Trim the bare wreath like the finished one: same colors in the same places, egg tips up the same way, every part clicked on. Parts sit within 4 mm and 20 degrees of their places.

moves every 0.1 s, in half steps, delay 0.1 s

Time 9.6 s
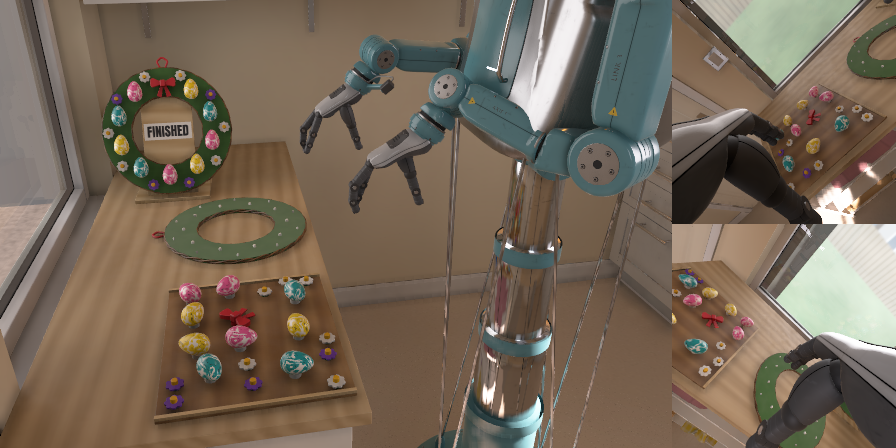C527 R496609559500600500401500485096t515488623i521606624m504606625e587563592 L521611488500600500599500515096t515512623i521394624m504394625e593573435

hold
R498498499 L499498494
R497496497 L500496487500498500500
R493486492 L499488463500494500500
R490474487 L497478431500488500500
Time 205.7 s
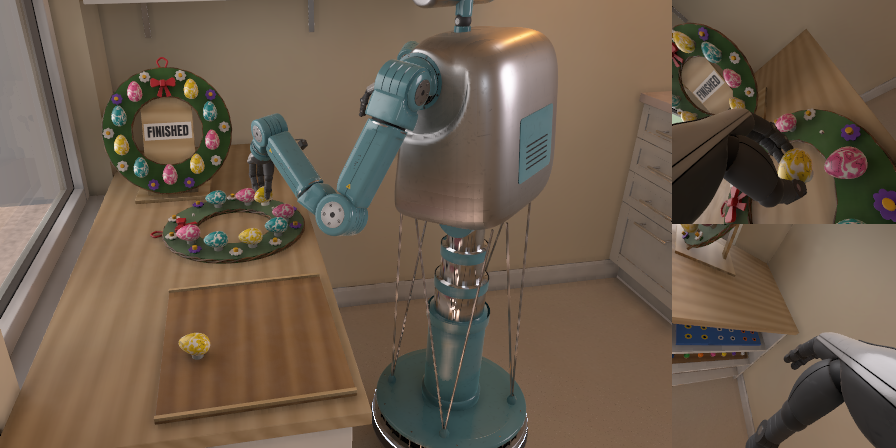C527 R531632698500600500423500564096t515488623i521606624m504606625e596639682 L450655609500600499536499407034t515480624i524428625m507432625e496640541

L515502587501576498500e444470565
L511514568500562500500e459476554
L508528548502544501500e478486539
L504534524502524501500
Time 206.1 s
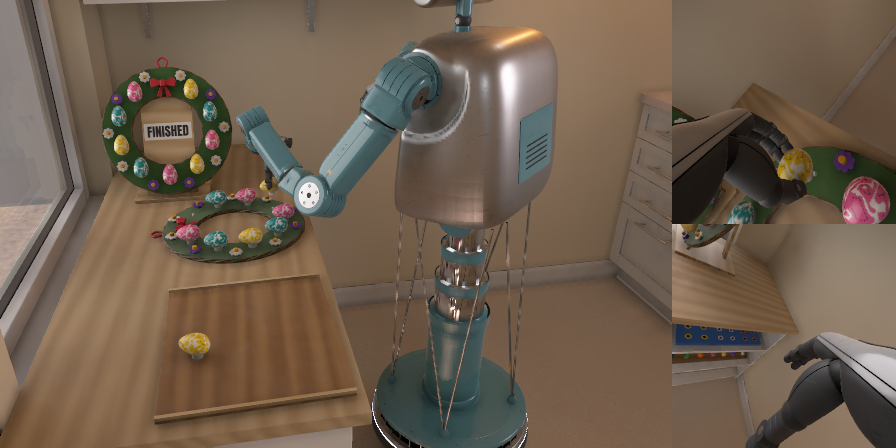C527 R531632698500600500423500564096t515488623i521606624m504606625e596639682 L453657626500600499486499401034t515480624i524428625m507432625e487635552

L501532508
L500520500
hold
L498500499500500500500
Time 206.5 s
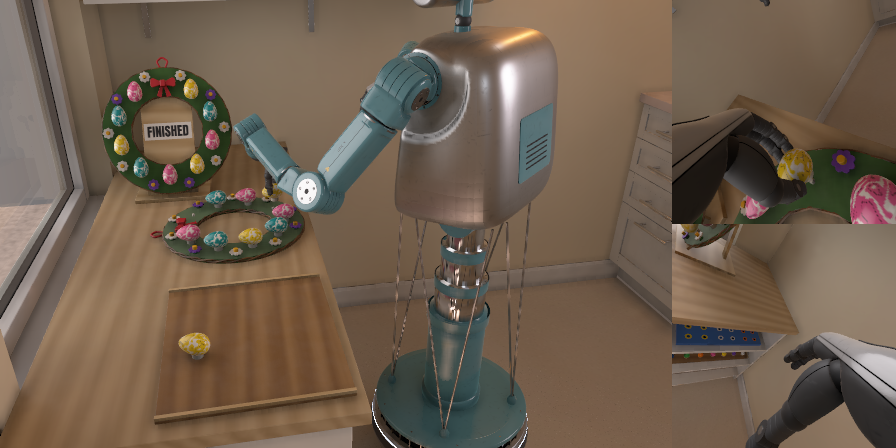C527 R531632698500600500423500564096t515488623i521606624m504606625e596639682 L454663628500600500480500402034t515480624i524428625m507432625e488636553

hold
hold
L494510501500504500500
L490520502500508500500t504470491m499515494
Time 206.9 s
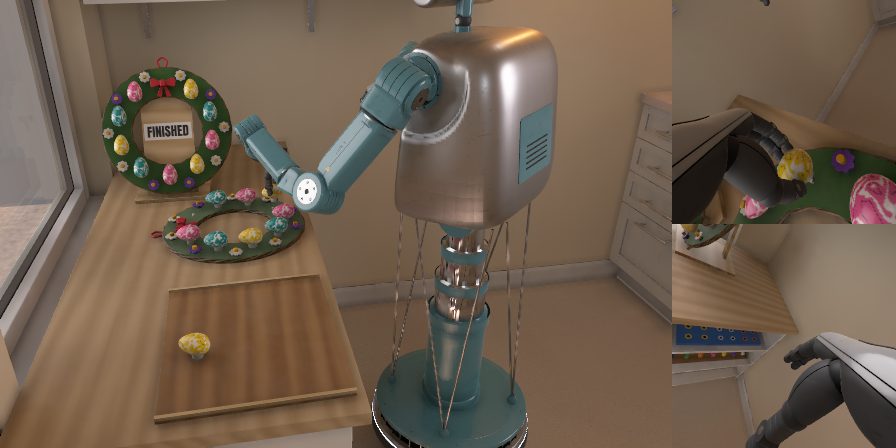C527 R531632698500600500423500564096t515488623i521606624m504606625e596639682 L453663628500600500479500402034t515480624i524428625m507432625e488635553

L490524502500508500500
L495522503
L499518502500502500500
L500514500
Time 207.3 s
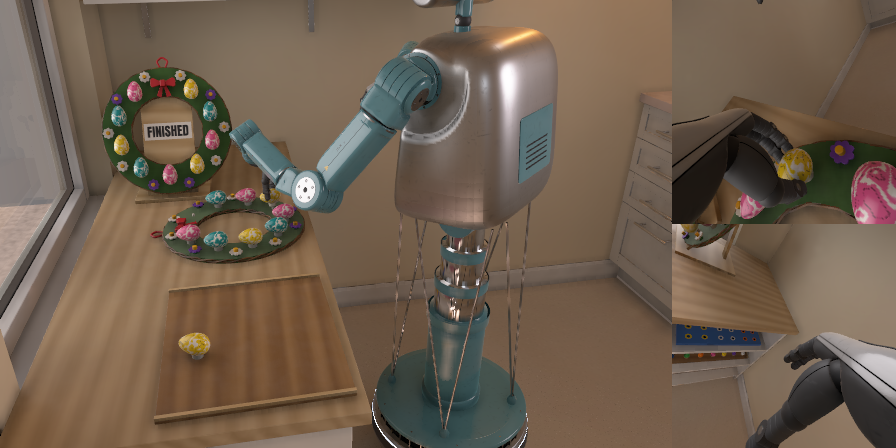C527 R531632698500600500423500564096t515488623i521606624m504606625e596639682 L452667628500600500475500403034t515480624i524428625m506433625e488635554

L500514500
L500516500
L500516500
L500518500
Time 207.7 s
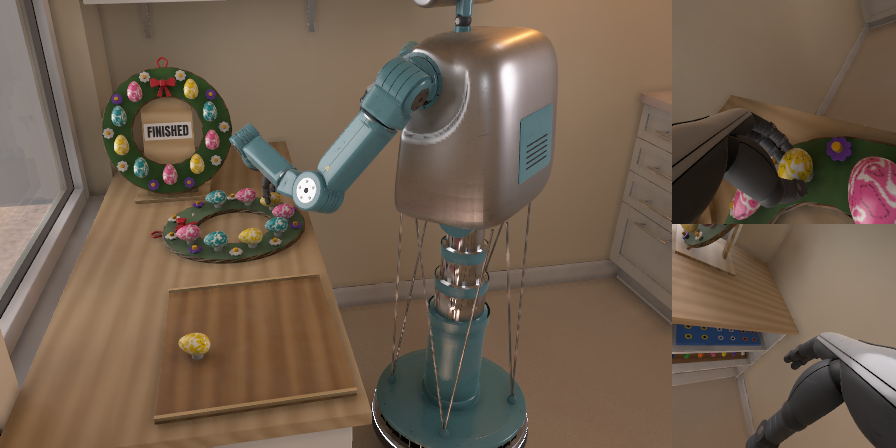C527 R531632698500600500423500564096t515488623i521606624m504606625e596639682 L452670628500600500474500403034t516480624i524428625m506433625e488635554

hold
hold
L497508500
L498502499
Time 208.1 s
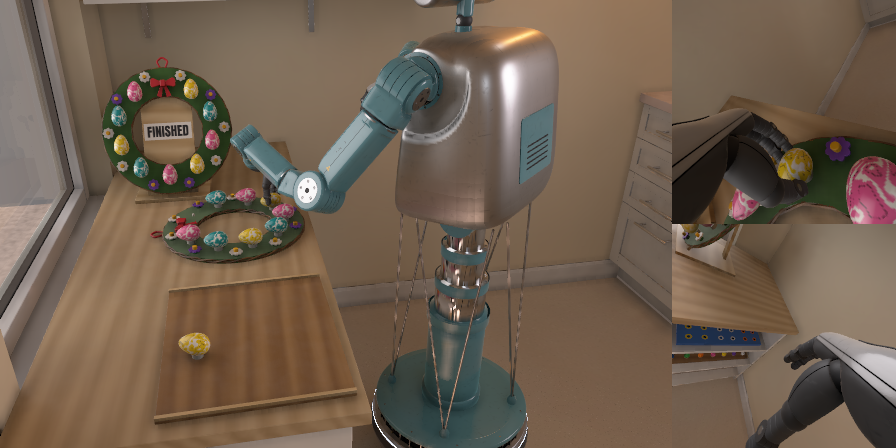C527 R531632698500600500423500564096t515488623i521606624m504606625e596639682 L452670628499600500474500403034t516480624i524429625m506433625e488635554

L498496499
L498494499
L498492499
Lt501471491
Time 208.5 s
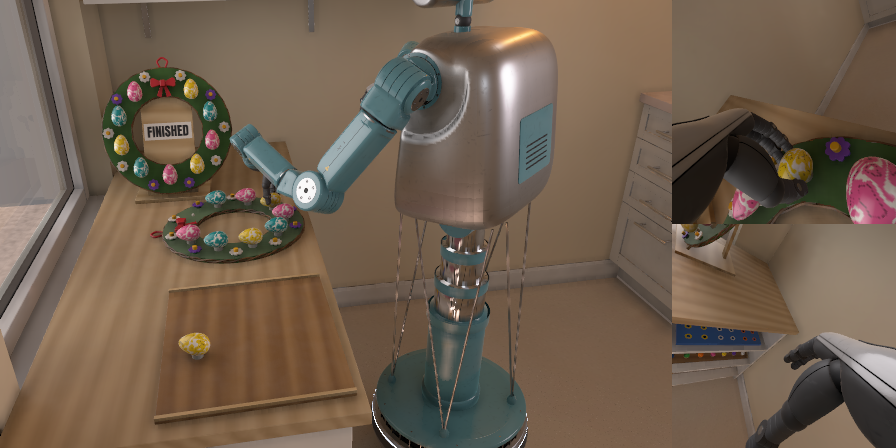C527 R531632698500600500423500564096t515488623i521606624m504606625e596639682 L452670628500600500474500403034t516480624i524428625m506433625e488635554

hold
hold
L499500502t501478495i499512498m500511496
L500504500t500492499i500504499m500504499
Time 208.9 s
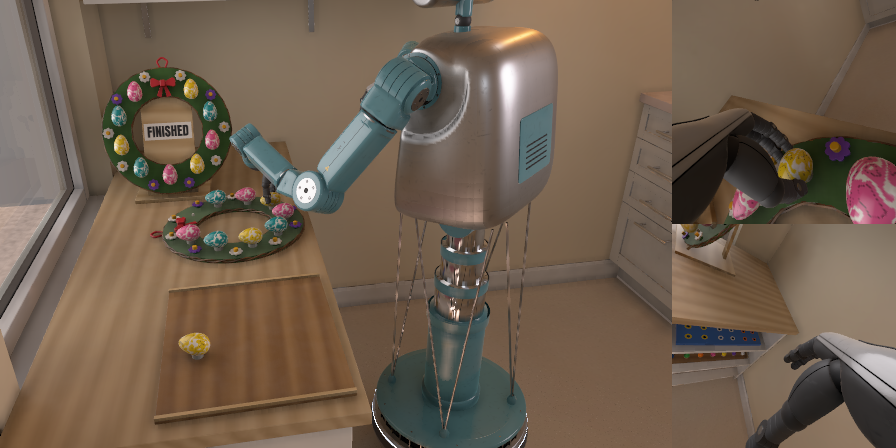C527 R531632698500600500423500564096t515488623i521606624m504606625e596639682 L452670628500600500475500403035t516480624i524428626m506433625e488635553

Lt500501500i500499500m500499500
L498498499t500501500
L500488497t500501500i499498500m500498500
L501474493t500502500i500498500m500498500
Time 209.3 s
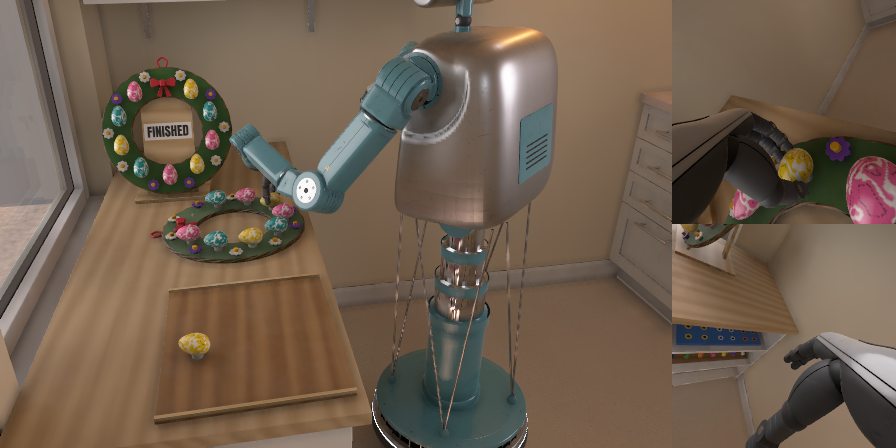C527 R531632698500600500423500564096t515488623i521606624m504606625e596639682 L452668628500600500475500403039t516482625i524426626m506431626e488635553

L503462474t500505500i500495500m500493500
L502460450t500509500i500490500m500487500
L503476414t499509500i500490500m500486500
L504490384501498498500t499506500i500494500e523506411
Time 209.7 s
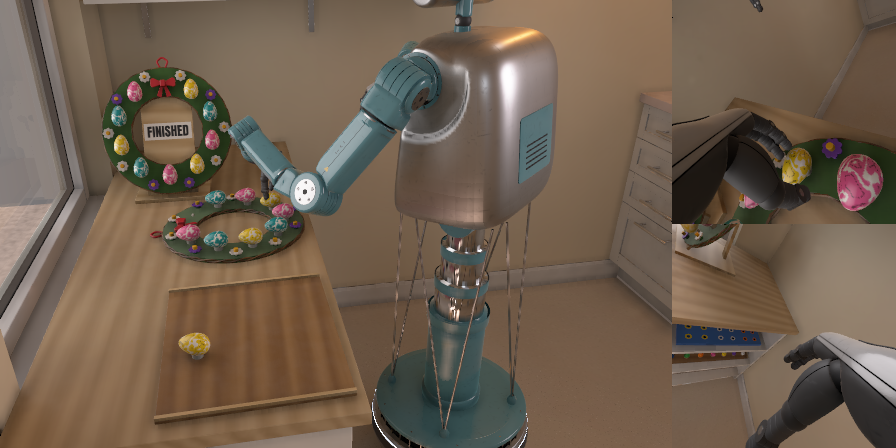C527 R531632698500600500423500564096t515488623i521606624m504606625e596639682 L452662618499600500475500403057t516490625i524417626m506419626e487635545

L506500366500496497500
L506500363
L505500360498498499500
L505500360e547484404
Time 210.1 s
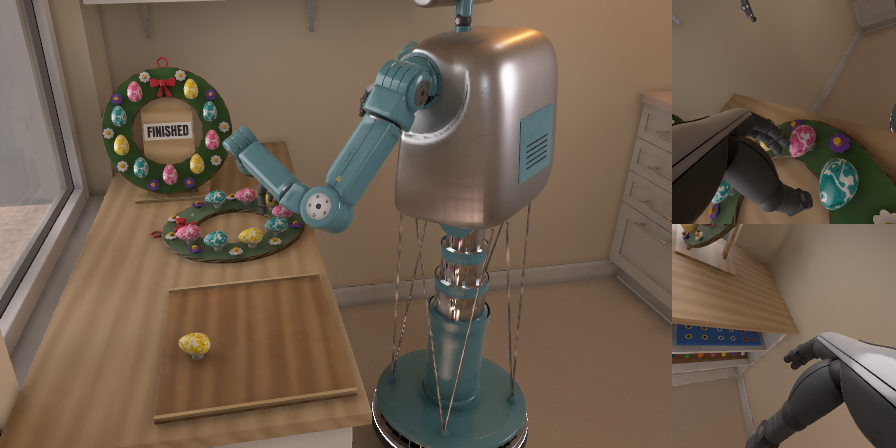C527 R531632698500600500423500564096t515488623i521606624m504606625e596639682 L454661590500600500477500403062t515492625i524415626m506415626e496634523

L505502360500498500500t500499500e552482416
L503502360e553480425
L504502359497498500500e551478434
L504502359497496500500
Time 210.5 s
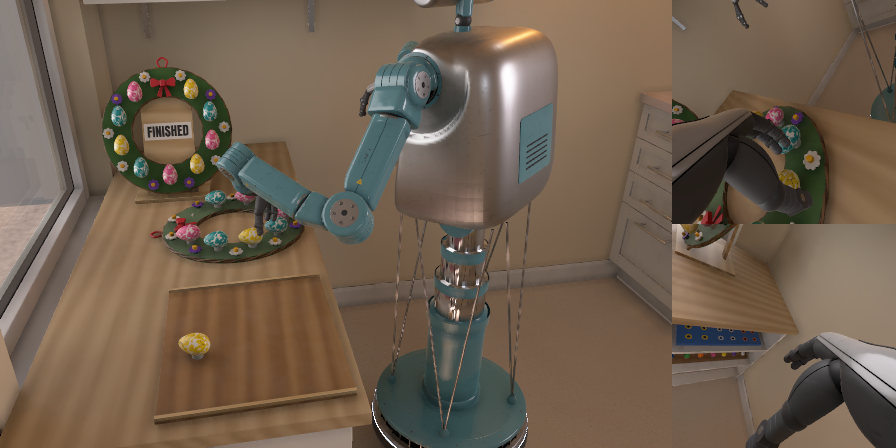C527 R531632698500600500423500564096t515488623i521606624m504606625e596639682 L455661557500600500478500402062t515491625i524415626m506415626e507630507

L505502360498496499500
L505502360e539460442
L505502357498498499500e533454444
L505502357e526446446
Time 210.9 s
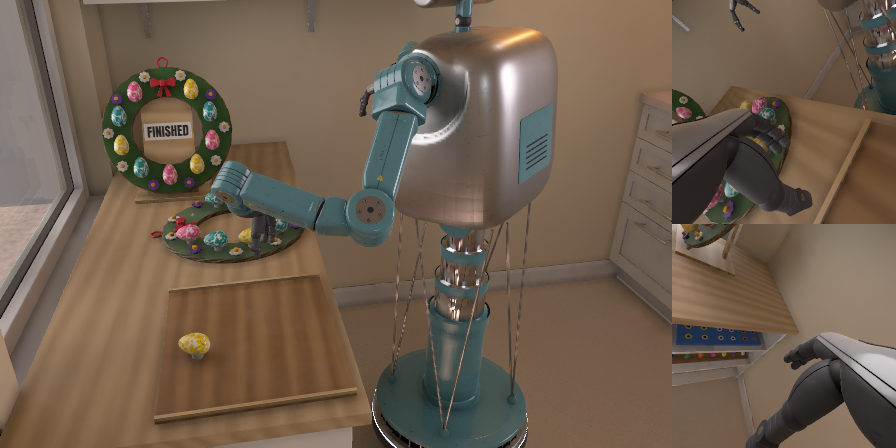C527 R531632698500600500423500564096t515488623i521606624m504606625e596639682 L456661532500600500480500402062t515491625i524415626m506415626e516623496

L505502360498496499500e520450457
L505502360e510448462
L504502362e501448467
L504502372497498500500e490456477
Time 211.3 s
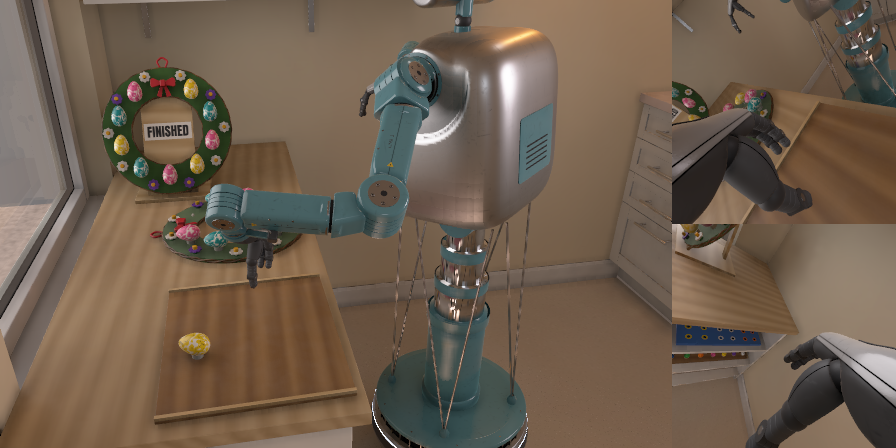C527 R531632698500600500423500564096t515488623i521606624m504606625e596639682 L457661503500600501482501402062t515491625i524415626m506415626e518612487

L504502397e487470487
L502502427498498499500
L503502458498498499500
L500502484
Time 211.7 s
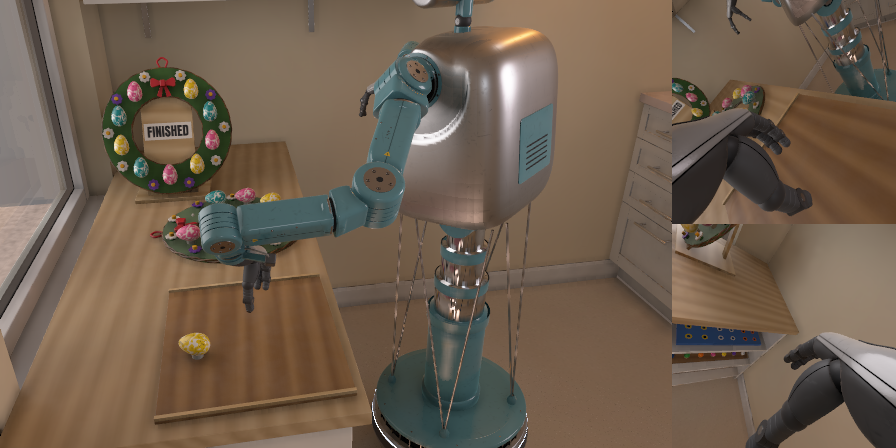C527 R531632698500600500423500564096t515488623i521606624m504606625e596639682 L458661487500600500483500401062t515491625i524415626m506415626e515607486

hold
hold
hold
B501504500
B503516500
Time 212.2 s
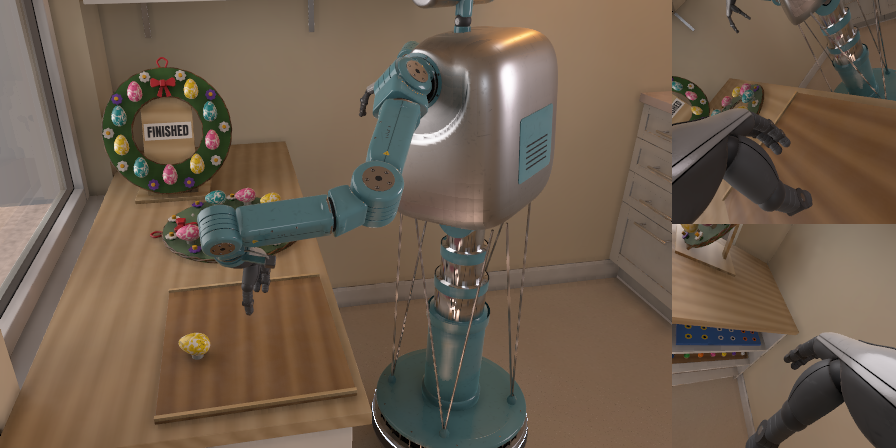C527 R531632698500600500423500564096t515488623i521606624m504606625e596639681 L458661487500600500483500401062t515491625i524415626m506415626e515607485

B506531500
B509544501
B510550501
B510550500
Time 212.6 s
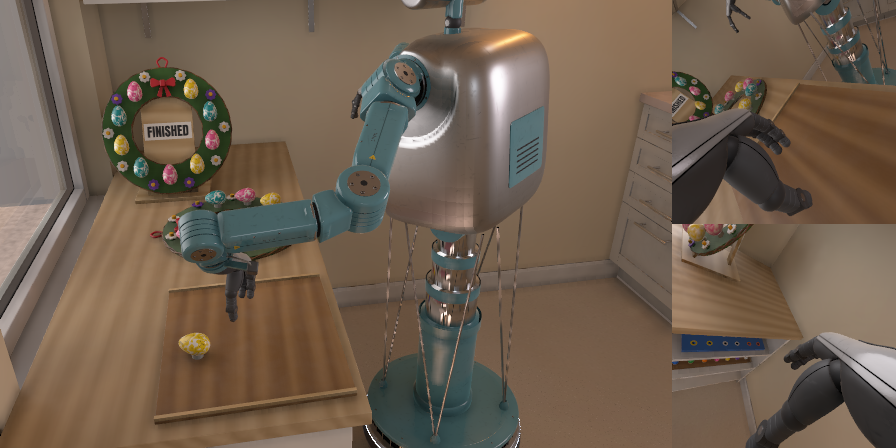C527 R519632689500600500423500564096t515488623i521606624m504606625e582639671 L447661477500600500483500401062t515491625i524415626m506415626e502607474

B509544500
B506532500
B503516500
hold
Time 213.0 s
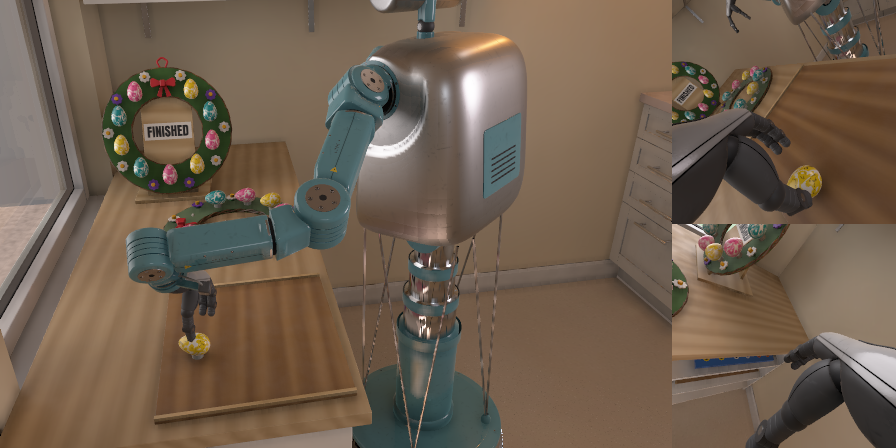C527 R505632677500600500423500564096t515488623i521606624m504606625e570639661 L432662466501600500483500401062t515491625i524415626m506415626e490607465

hold
hold
hold
L500502497
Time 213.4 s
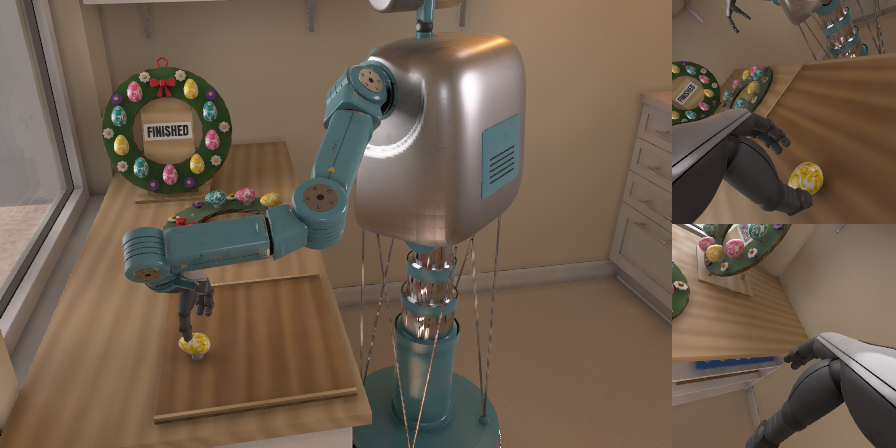C527 R506632678500600500423500564096t515488623i521606624m504606625e571639662 L433661466500600500483500401062t515491625i524415626m506415626e491607465

hold
hold
hold
L496514502t500497500i500503500m500504500
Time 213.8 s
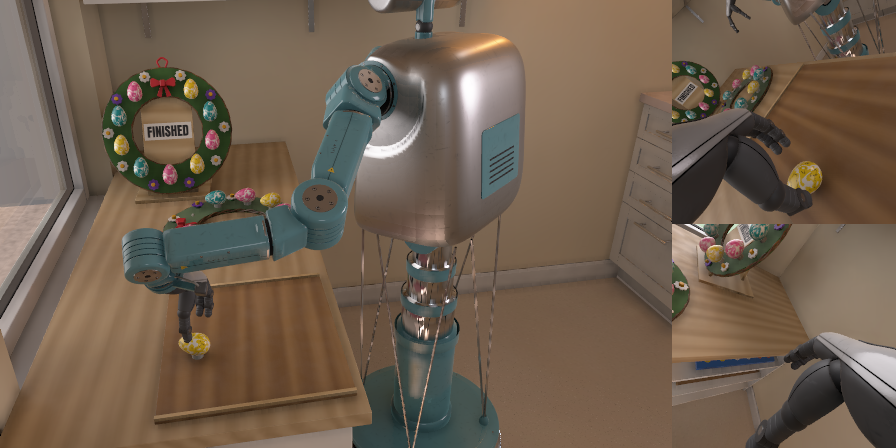C527 R506632678500600500423500564096t515488623i521606624m504606625e571639662 L433661466500600500483500401062t515491625i524415626m506415626e490607465

L493528502t500496500i500504500m500505500
L493538502t500496500i500504500m500505500
L496540502t500496500i500505500m500506500
L497532500t500496500i500505500m500506500
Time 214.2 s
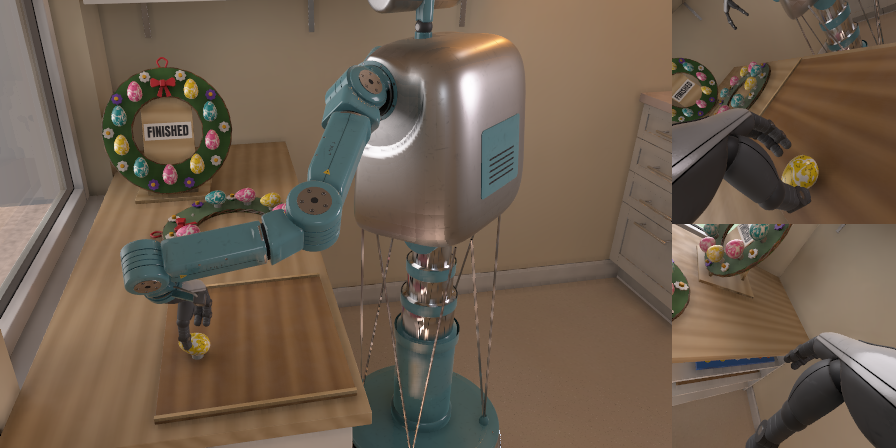C527 R505632678500600500423500564096t515488623i521606624m504606625e571639662 L432668467500600500483500401052t515487625i524420626m506420626e488609467

L497522500t500496500i500505500m500506500
Lt500496500i500506500m500506500
L500504500t500496500i500506500m500506500
Lt500496500i500506500m500506500
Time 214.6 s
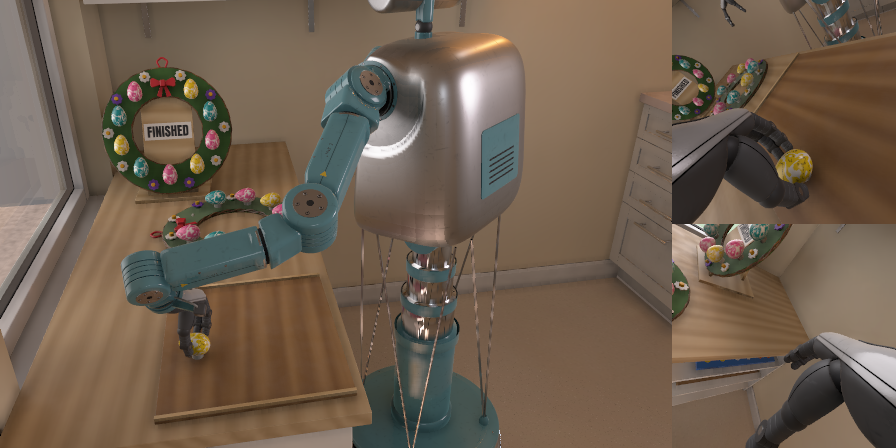C527 R505632678500600500423500564096t515488623i521606624m504606625e571639662 L432671467500600500483500401040t515483625i524427626m506428626e487610468

Lt500496500i500506500m500506500
Lt499500500i500506500m500506500
L500498500t500494499i500503499m500503499
L500484503t501482497i499507498m500507497
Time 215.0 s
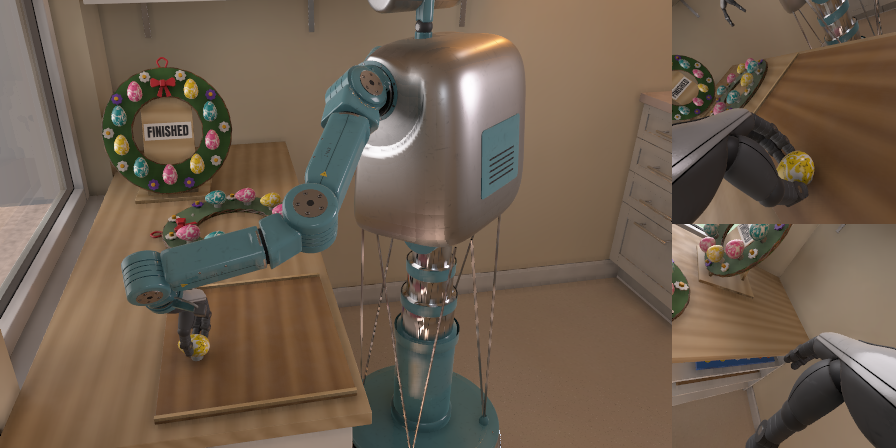C527 R506632678500600500423500564096t515488623i521606624m504606625e571639662 L432671467500600500483500401035t515483625i524432626m506433626e487610468

L499466507t503471492i498511496m500510494
L496448527500498500500t503469491i498513496m500513494
L487436554500496500500t503469491i498515496m499515495
L480440592502494501500i498516496m499515495
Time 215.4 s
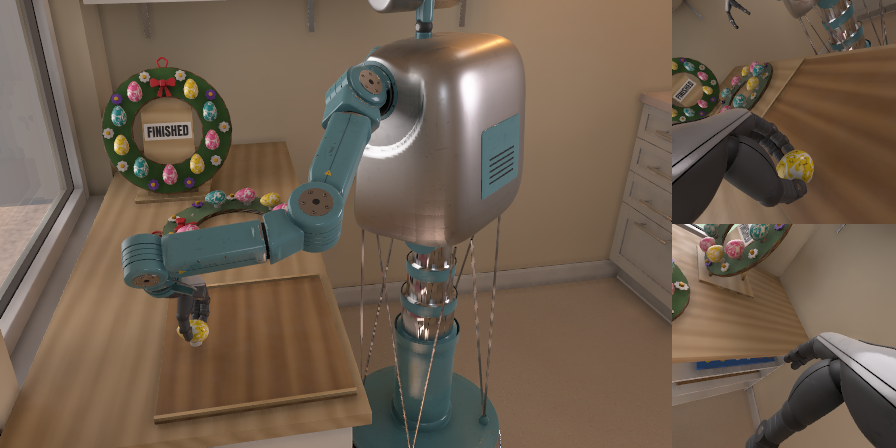C527 R506632678500600500423500564096t515488623i521606624m504606625e571639662 L430662472500600499485499401032t516479624i524431625m507433625e490609466

L473454622503492500500t502471491
L469474643501490498500t502470491e486514511
L467490648501490498500e472512516
L467500651502490501500e462512521
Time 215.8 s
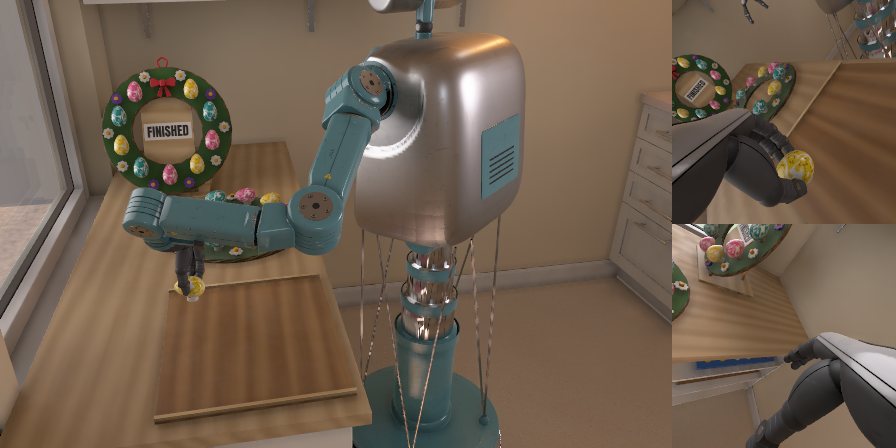C527 R506632678500600500423500564096t515488623i521606624m504606625e571639662 L424655500501600499491499400032t515479624i524432626m506433626e487612469

L466500650502490501500
L467500651502490501500
L465500652502488501500
L465500652503488500500
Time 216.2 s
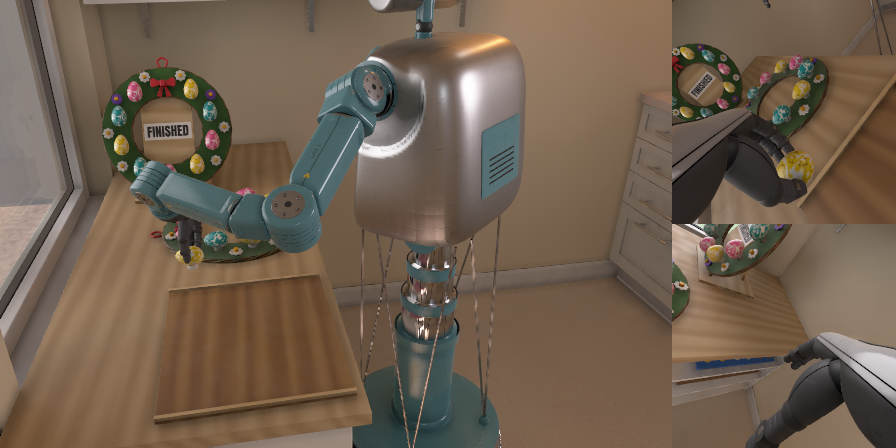C527 R506632678500600500423500564096t515488623i521606624m504606625e571639662 L417655531500600499498499400032t515479624i524432626m506433626e475612474

L466500650503490500500
L466502650502490501500e424510572
L463502650503488503500e432530594
L463500650503488503500e440540611
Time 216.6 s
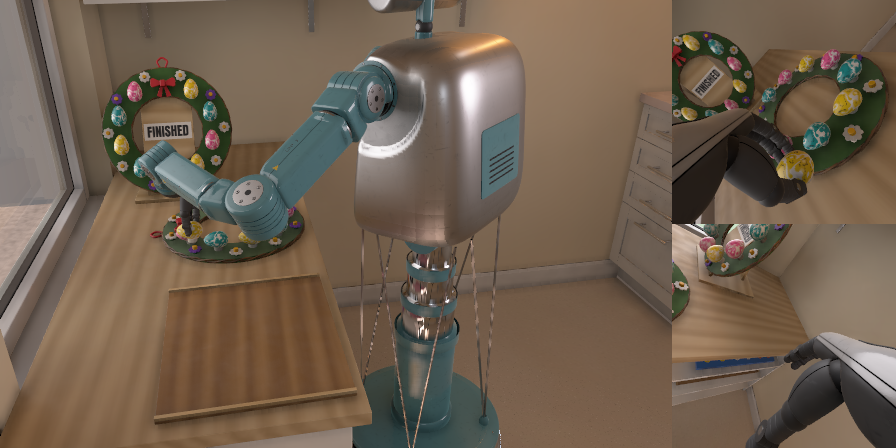C527 R506632678500600500423500564096t515488623i521606624m504606625e571639662 L410655561501600500506500400032t515479624i524432626m506433626e459614489

L465500652502490501500e448538625
L466500653500490503500e454528636
L466500653500490503500e463516640
L465500647500490503500
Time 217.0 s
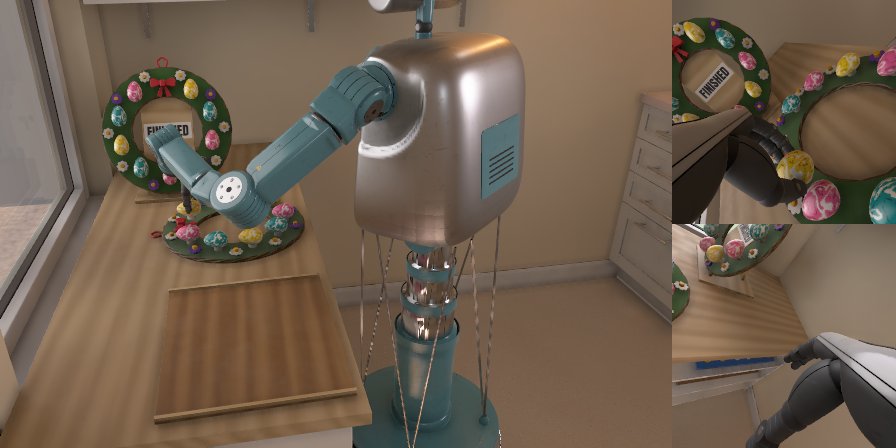C527 R505632678500600500423500564096t515488623i521606624m504606625e571639662 L403655592501600500513500401032t515479624i524432626m506433626e449620516

L467504638502490501500
L475516611500492503500
L483530579
L490538541499498502500
